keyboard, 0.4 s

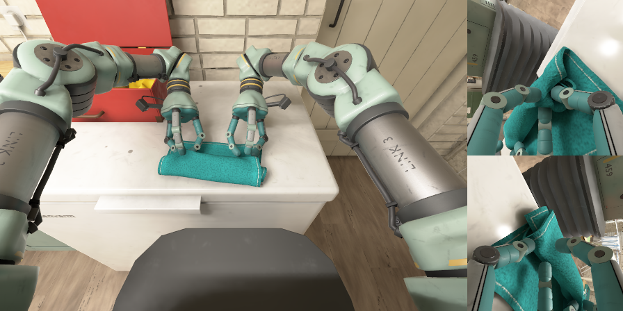R 33 361 337, -8 51 -86, -82 -52 -23, 31, tips 0 -23 147, 20 12 147, -20 12 147. L -121 361 334, 13 51 -85, -84 52 18, 14, tips 0 17 144, 12 -7 143, -12 -7 143. Base. Head 0 48. Camera 401, 0 75 66, 100 0 0

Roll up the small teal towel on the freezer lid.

R> x1 L> s1 z6 thumb 0 1 1 index 3 -2 2 middle -3 -2 1
